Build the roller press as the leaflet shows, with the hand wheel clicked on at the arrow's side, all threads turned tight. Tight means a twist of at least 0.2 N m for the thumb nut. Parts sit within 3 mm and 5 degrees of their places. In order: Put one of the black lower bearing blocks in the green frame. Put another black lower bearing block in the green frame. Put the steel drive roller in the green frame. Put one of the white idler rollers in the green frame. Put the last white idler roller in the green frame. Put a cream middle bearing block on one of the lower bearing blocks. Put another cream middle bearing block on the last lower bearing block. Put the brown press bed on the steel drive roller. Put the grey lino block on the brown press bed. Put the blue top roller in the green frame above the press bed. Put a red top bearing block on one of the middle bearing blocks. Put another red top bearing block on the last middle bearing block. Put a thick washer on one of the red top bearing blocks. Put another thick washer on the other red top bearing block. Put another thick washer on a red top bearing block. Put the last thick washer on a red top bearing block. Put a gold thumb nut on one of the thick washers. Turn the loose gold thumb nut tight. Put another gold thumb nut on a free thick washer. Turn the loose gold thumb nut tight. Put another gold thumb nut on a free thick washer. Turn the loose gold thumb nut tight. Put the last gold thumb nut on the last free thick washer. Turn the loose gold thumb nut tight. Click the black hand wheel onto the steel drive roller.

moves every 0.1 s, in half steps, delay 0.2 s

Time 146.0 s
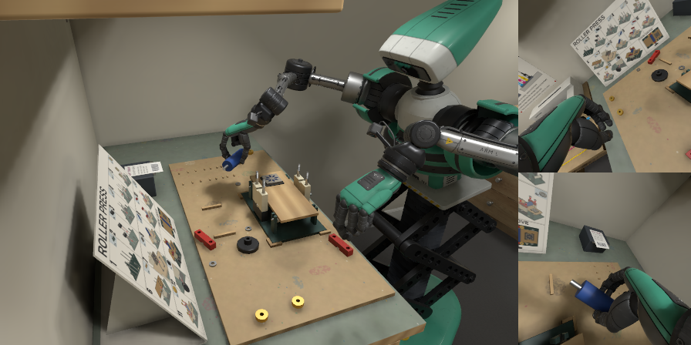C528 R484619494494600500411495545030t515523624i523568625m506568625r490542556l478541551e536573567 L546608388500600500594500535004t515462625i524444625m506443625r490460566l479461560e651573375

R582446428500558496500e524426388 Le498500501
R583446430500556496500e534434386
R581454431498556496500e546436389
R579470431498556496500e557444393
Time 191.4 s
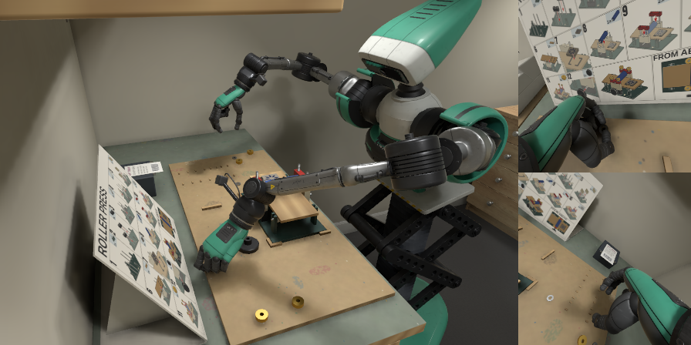C528 R475608529501600500406501466044t515517625i523576625m506576625r490540566l479539560e548574605 L473652410481597516564500577005t518468607i519441608m507456567r490460560l480461554e573574395

hold
hold
L500496500m500499498r499499499l500499499
L500488500
L500482500
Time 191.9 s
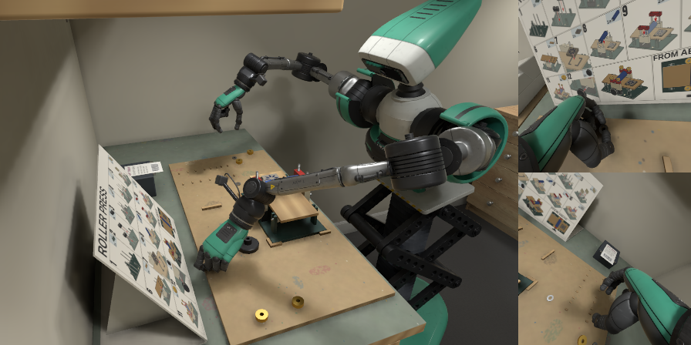C528 R475608529501600500406501466044t515517625i523576625m506576625r490540566l479539560e548574605 L473652410481597516564500577005t518468607i519440608m507456564r490459557l479460552e573574395

L500478500i501507496r500498499l500499499
L500474500
L506468504
L527458523
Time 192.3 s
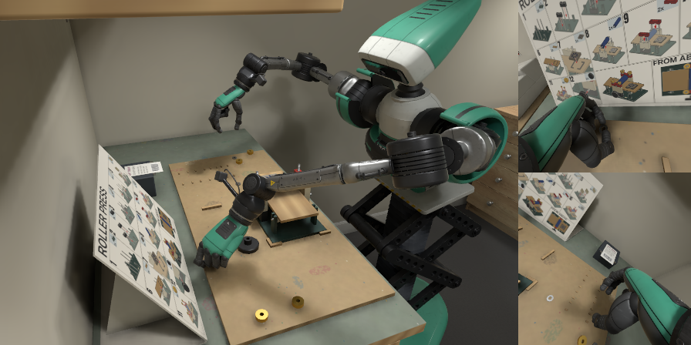C528 R475608529501600500406501466044t515517625i523576625m506576625r490540566l479539560e548574605 L473648410482597516564500577005t518468607i518440608m507455563r490458556l478459551e573572395

L552450545e526452489
L573450565
L586454574499500498500
L589458577
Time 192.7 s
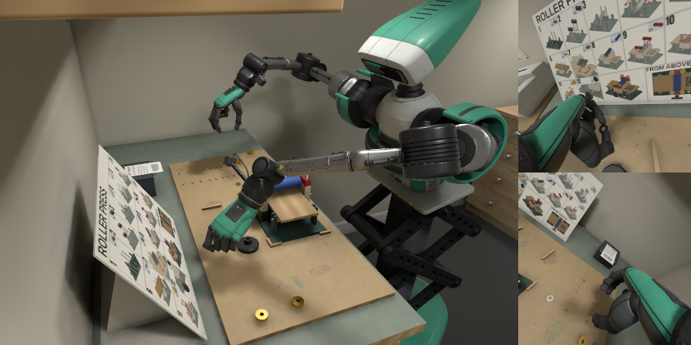C528 R475608529501600500406501466044t515517625i523576625m506576625r490540566l479539560e548574605 L479639417481597516564500577005t518468607i518440608m507455563r490457556l478458550e577567393

L589458577e525460498
L589460577e521458504
L590458579e517462508
L590458579e513462514
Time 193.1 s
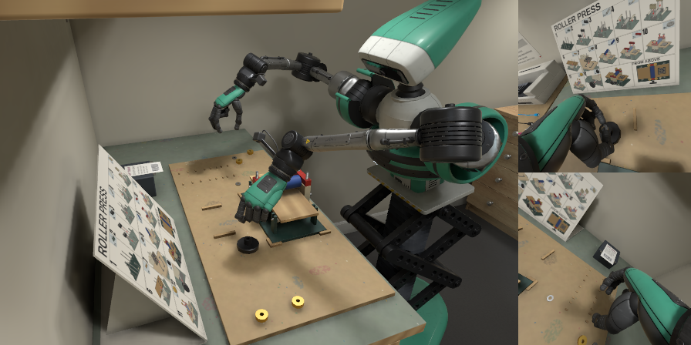C528 R475608529501600500406501466044t515517625i523576625m506576625r490540566l479539560e548574605 L497630433481597515564500577005t518468607i518440608m507455563r490457556l478458550e583558391

L590458579e509462520
L589458577e506464524
L589460577e503462532
L589460577
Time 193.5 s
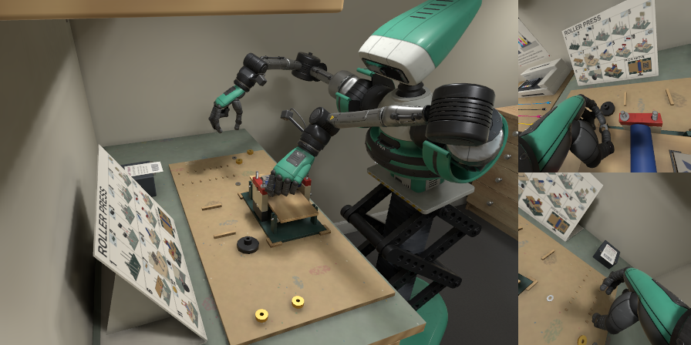C528 R475608529501600500406501466044t515517625i523576625m506576625r490540566l479539560e548573605 L515622449481597515564500577005t518468607i518440608m507455563r490457556l478458550e586550394

L583464573
L556488550
L525508522
L507512506
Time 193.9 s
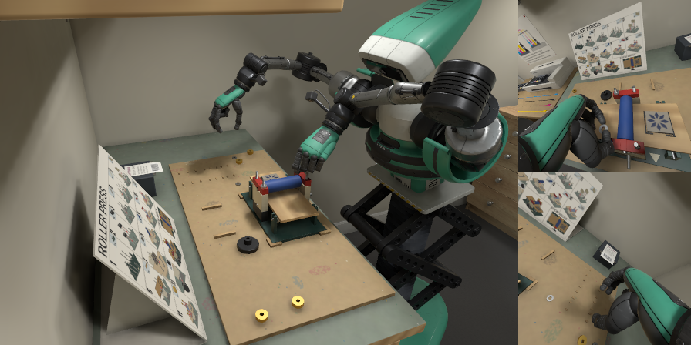C528 R475608529501600500406501466044t515517625i523576625m506576625r490540566l479539560e548573605 L532614464481597515564501577005t518468607i518440608m507455563r490457556l478458550e586542400

hold
L500500500
hold
L500500500
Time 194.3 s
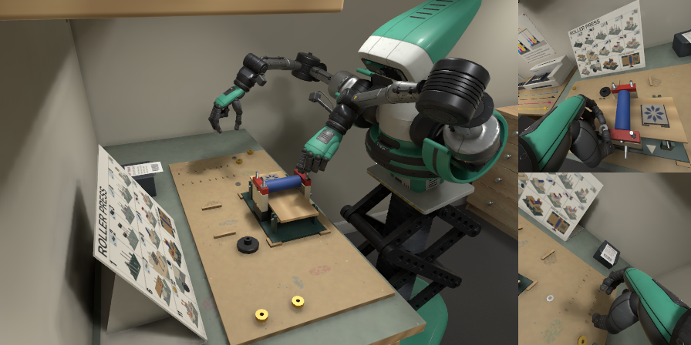C528 R475608529501600500406501466044t515517625i523576625m506576625r490540566l479539560e548573605 L534616466482597515564500577005t518468607i518440608m507455563r490457556l478458550e585542402

hold
L499500498
hold
hold
hold
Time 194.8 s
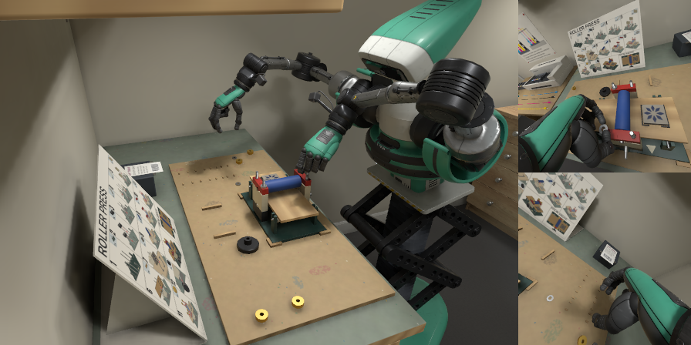C528 R475608529501600500406501466044t515517625i523576625m506576625r490540566l479539560e548573605 L534616465482597516564500577005t518468607i518440608m507455563r490457556l478458550e585542402

L502500499499498503500
L501502497
L499502498
L499502498
hold
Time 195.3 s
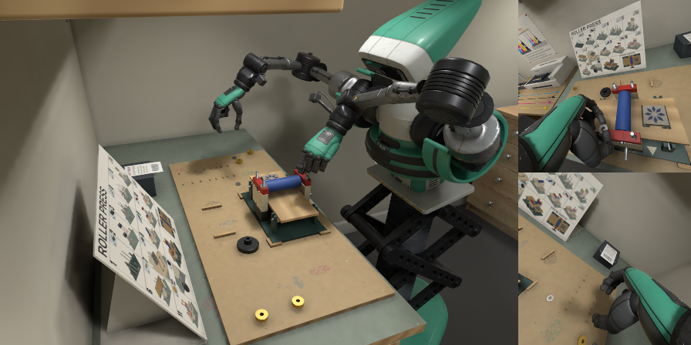C528 R475608529501600500406501466044t515517625i523576625m506576625r490540566l479539560e548573605 L534616465480597515563501578005t518468607i518440608m507455563r490457556l478458550e585542402

L504502498
hold
L503500501
L502500504
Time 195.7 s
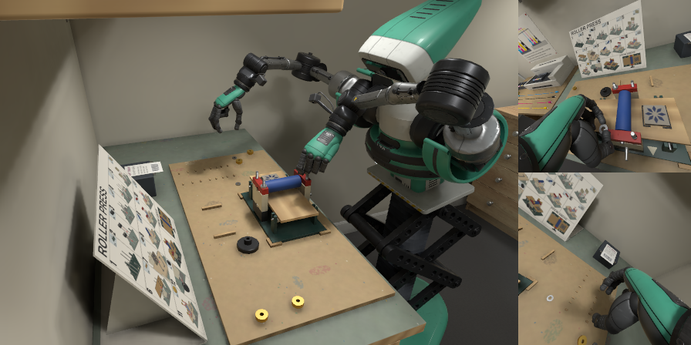C528 R475608529501600500406501466044t515517625i523576625m506576625r490540566l479539560e548573605 L534617465480597515563501578005t518468607i518440608m507455563r490457556l478458550e585542402

hold
L499500503
L497500499
hold
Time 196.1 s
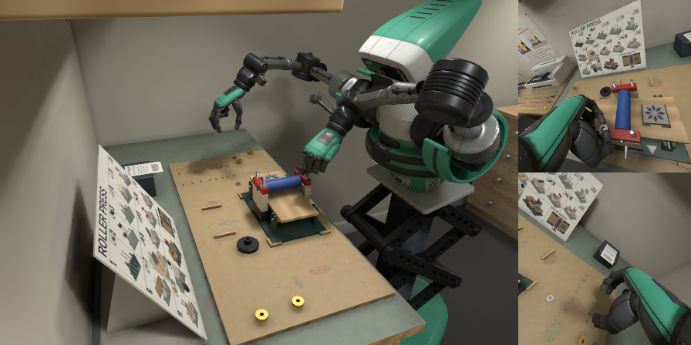C528 R475608529501600500406501466044t515517625i523576625m506576625r490540566l479539560e548573605 L534617465480597515563501578005t518468607i518440608m507455563r490457556l478458550e584542402

L498500496
L501500497
hold
L504502500
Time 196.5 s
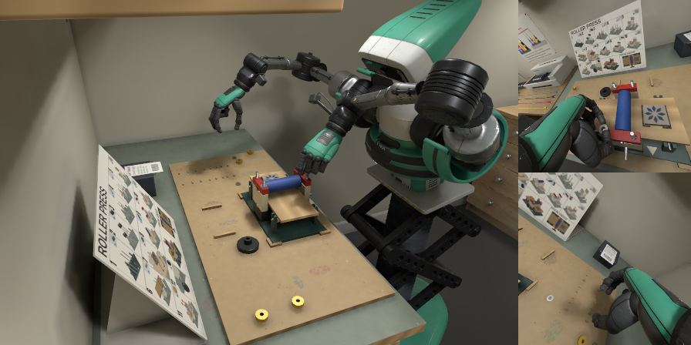C528 R475608529501600500406501466044t515517625i523576625m506576625r490540566l479539560e548573605 L533617465481597515563501578005t518468607i518440608m507455563r490457556l478458550e584542402

hold
L503502503
L499502503
hold
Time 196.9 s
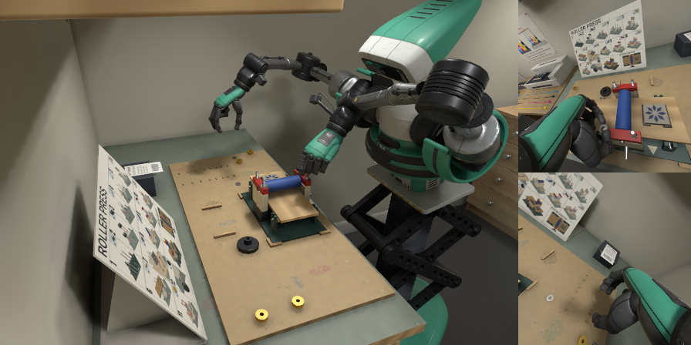C528 R475608529501600500406501466044t515517625i523576625m506576625r490540566l479539560e548573605 L534617465480597515563501578005t518468606i518440608m507455563r490457556l478458550e584543402

hold
L499500498
hold
hold
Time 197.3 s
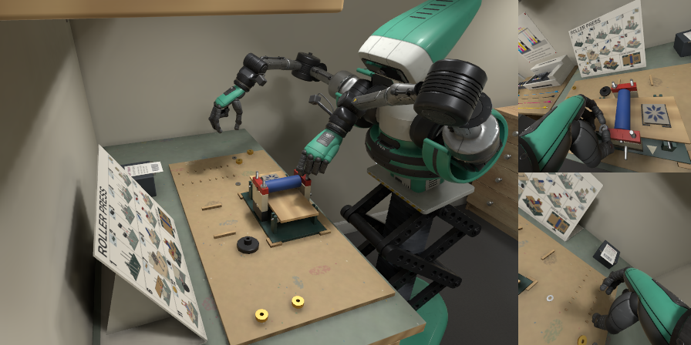C528 R475608529501600500406501466044t515517625i523576625m506576625r490540566l479539560e548573605 L534618465481597515563501578005t518468606i518440608m507455563r490457556l478458550e584543402

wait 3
L500502500
L500506500e500496504
L502510499
L502510499
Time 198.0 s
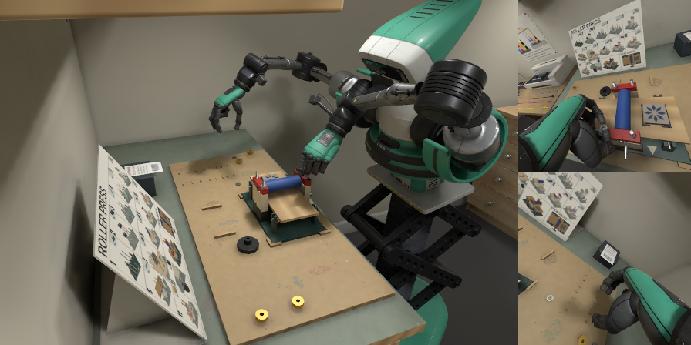C528 R475608529501600500406501466044t515517625i523576625m506576625r490540566l479539560e548573605 L534618465480597515563501578005t518468607i518440608m507455563r490457556l478458550e584543402

L500510500t498496497
L500510500
L500510500
L502508499
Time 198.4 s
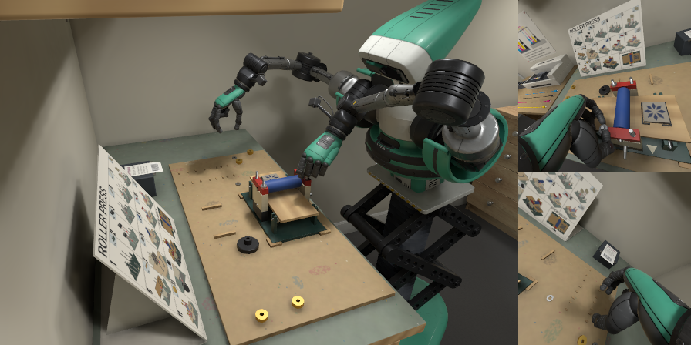C528 R475608529501600500406501466044t515517625i523576625m506576625r490540566l479539560e548573605 L534620465480597515563501578005t518468607i518440608m507455563r490457556l478458550e583543403

L502506499
L502504499
hold
hold
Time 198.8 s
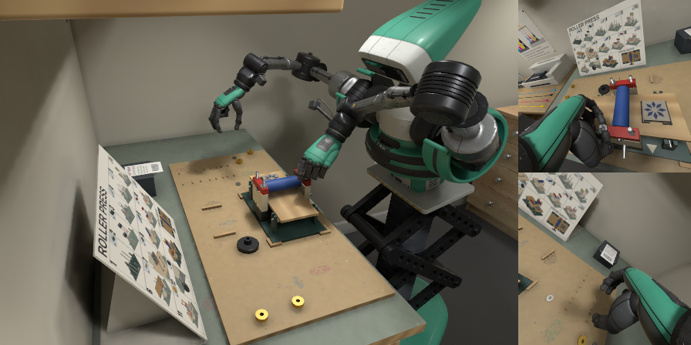C528 R475608529501600500406501466044t515517625i523576625m506576625r490540566l479539560e548573605 L534622465480597515563501578005t517468607i518440608m507455563r490457556l478458550e582543403

hold
Rt500499500i500502501m500499500
Rt500493501i499509502m499491497
Rt500482501i496519501m499475479
Rt500475499i493522499m500469459
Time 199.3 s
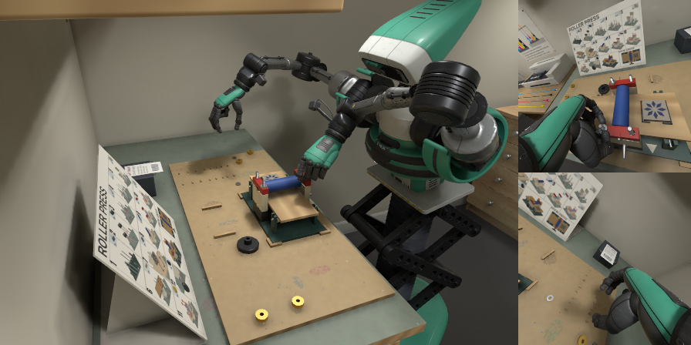C528 R475608529501600500406501466044t515517625i523576625m506576625r490540566l479539560e548573605 L534622465481597515563501578005t517468607i518440608m507455563r490457556l478458550e582543403

Rt500477498i494520497m501478459
Ri495512497m501492471
Rm501498490
Rm500500495
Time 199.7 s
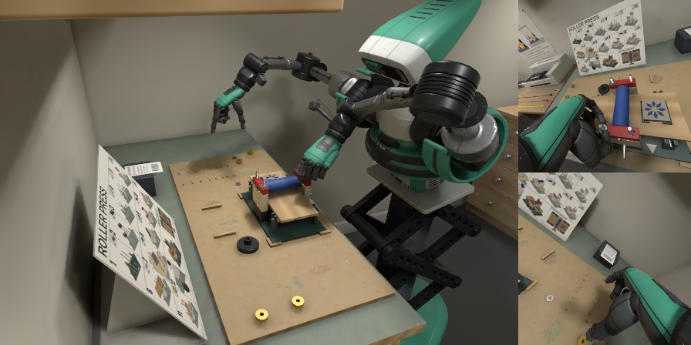C528 R475608529501600500406501466064t515494625i517600625m505545588r490540566l479539560e548573605 L534622465481597515563501578005t517468607i518440608m507455563r490457556l478458550e582543403

Rm500500497
Lt500498498i501504498
Lt500499500i500501500
Lt500501500i500499500
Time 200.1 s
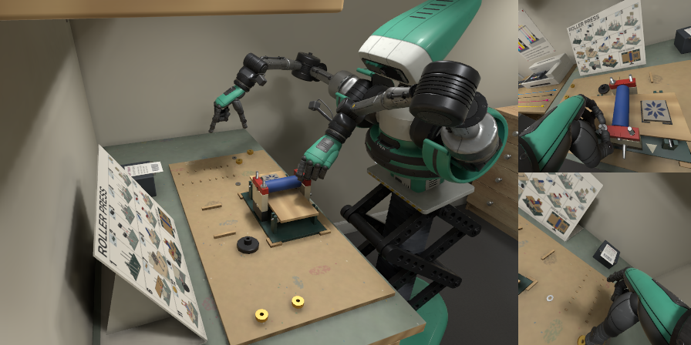C528 R475608529501600500406501466072t515488623i515606624m506543575r490540566l479539560e548573605 L534622465481597515563501578005t517468607i518440608m507455563r490457556l478458550e582543403

Lt500502500i500498500
Lt500503501i500497500
L500500500t500505501i499494500m500501505r500501502l500500503
Lt500503500m500502507r500502506l500501503
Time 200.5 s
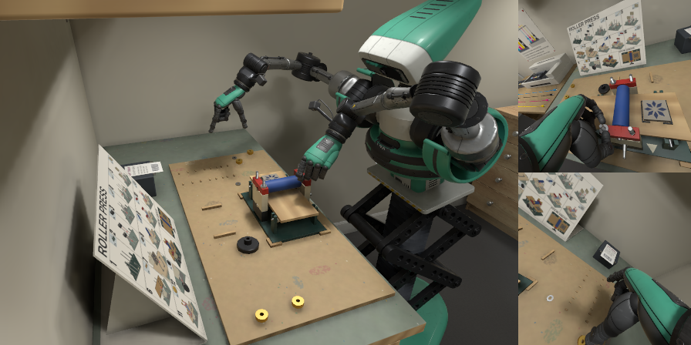C528 R475608529501600500406501466072t515488623i515606624m506543574r490540566l479539560e548573605 L534622465481597515563501578006t517468607i518440608m507455563r490457556l478458550e582543403

Lm500501508r500502504l501502506
Lm500500506r500502506l500501503
Lm500500505r500501505l501502503
R504510494497500499500t500511502i500495502 Ll501501503
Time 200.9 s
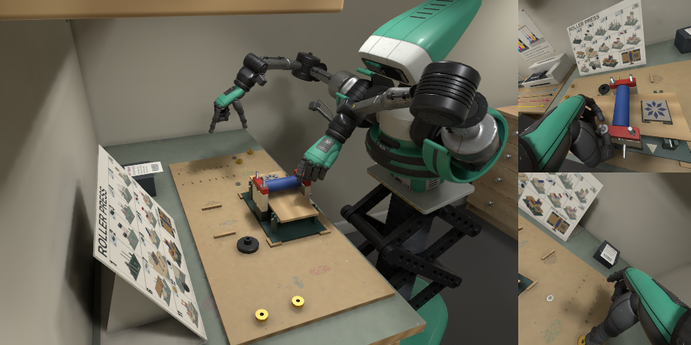C528 R475608529501600500406501466072t515488623i515606624m506543574r490540566l479539560e548573605 L534622465480597515563501578012t517472607i518434608m507457569r490459560l478460554e582543403

R506528484495500498500t500516501i500489502 Ll501501503
R512552471490500498500t500516498i500489501 L500490500r500500501
R515572459488500497500t500511493i500488498 L499474498r500500501l500500501
R518584451485500495500t500510486i500489491 L501460478499504498500
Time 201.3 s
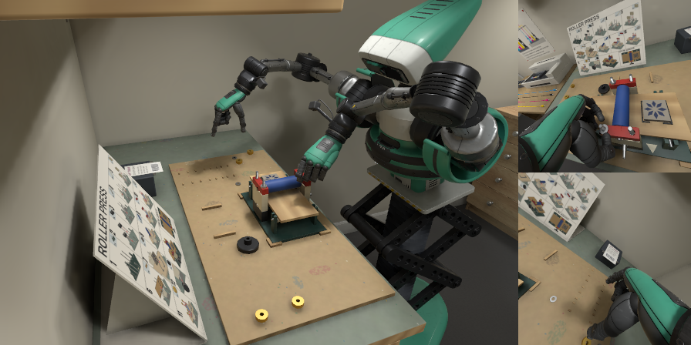C528 R476612527502600498406501466056t515500624i515598626m506543574r490540566l479539560e548574605 L534622465481597515563501578012t517472607i517434608m507457574r490460565l479461558e582543403

R519588448484500494500t501510485i500487484 L509456444497512497500
R519586448482500494500t501511489i501489485 L514462411494518496500e590512416
R521586448483500496500t502513494i502490490 L516476389491520495500e606530407
R518576455485500495500i502490497 L517486382491522493500e615550408
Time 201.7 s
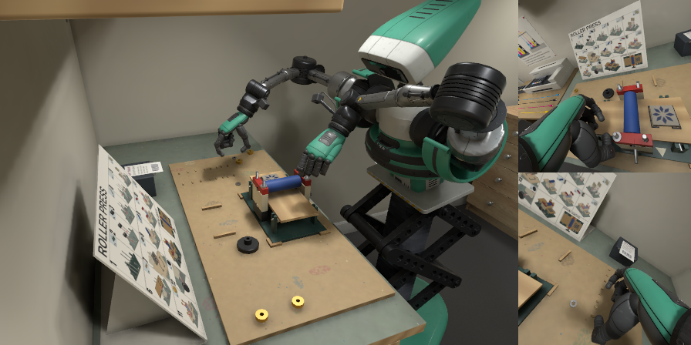C528 R480629517506599488406501466033t516514610i515581614m506543574r490540566l479539560e546577604 L535614458483597514567501574012t517472607i517434608m507457574r490460566l479461559e589543397

R514560466488500497500t500504499i500499499 L516490380491524493500e620568419
R507536480t500505498i500497498m500500498r500501498l500500498 L517488382491524493500e614588432
Rt500499500i500497500m500501500r500501500l500499500 L517488382489522494500e607600446
Rm500500501 L518490379489522494500e604596464
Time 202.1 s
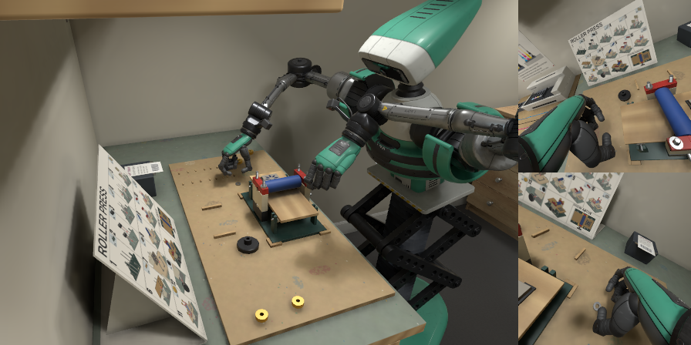C528 R483643508508597479406501466019t517524606i517573608m506543574r490540566l479539560e542578601 L539611433489599511578502562012t517472607i517434608m507457574r490460566l479461559e613553378

Rt500498501i500499501m500500501r500500501l500500501 L517490377489522494500
Rt500507499i501494498m500500498r500500498l500501499 L518488379489524494500
Rt500501500i500498500m500500499r500499500l500501500 L517490382489524494500
Rt500505498i501494498m500500498r500500499l500500499 L514490396491520493500
